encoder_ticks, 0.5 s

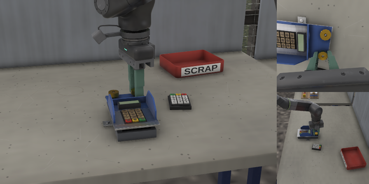R joints -10 39 76 -1 65 114, 601 23 52, 0 -1 -100, 97 -24 0, 25. Torso joints 384. Base. Camera -78 519 390, 74 -55 -38, -60 -80 -1
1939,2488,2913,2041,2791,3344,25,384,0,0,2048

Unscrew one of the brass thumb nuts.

1940,2487,2912,2047,2793,2611,0,384,0,0,2048
